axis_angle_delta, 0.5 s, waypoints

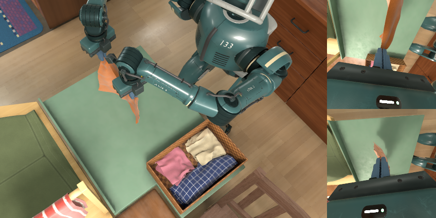R 490 -175 270, -1 0 -100, -99 -17 1, 2. L 488 11 268, -1 -1 -100, -100 3 1, 2. Base. Camera 734 437 1212, -28 -31 -91, -79 61 4

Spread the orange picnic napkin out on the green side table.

right position: 1.6 0.1 -0.2; rotation: -0.93 -0.16 -0.32 0.2; gripper: 0.0
left position: 1.6 0.1 -0.2; rotation: 1.00 -0.03 0.06 0.5; gripper: 0.0
